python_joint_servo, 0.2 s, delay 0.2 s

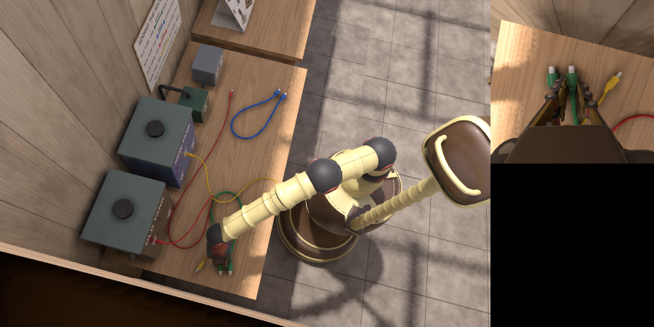R joints -51 22 47 58 19 49 -79, 419 579 25, -13 22 -97, 88 47 -1, 20. Torso joints 109. Base. Camera 347 668 1454, 11 -35 -93, -90 -43 5
arm.servo_j([-0.883, 0.379, 0.823, 1.005, 0.326, 0.863, -1.382])
arm.gripper.move(0.020)
torso.move(0.109)
base.move(0.000, 0.000, 0.000)

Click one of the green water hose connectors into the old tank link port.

arm.servo_j([-0.874, 0.310, 0.804, 1.042, 0.329, 0.878, -1.264])
arm.gripper.move(0.000)
